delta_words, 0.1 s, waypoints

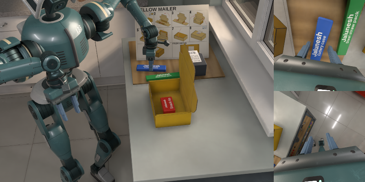R -273 775 811, 18 96 -19, -71 -1 -71, 44. L 32 1016 1428, -1 100 -1, -11 -1 -99, 59. Base. Camera 1056, -3 64 77, 100 5 0

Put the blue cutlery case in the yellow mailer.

R down 1 L down 8 ccw 1 B500500500
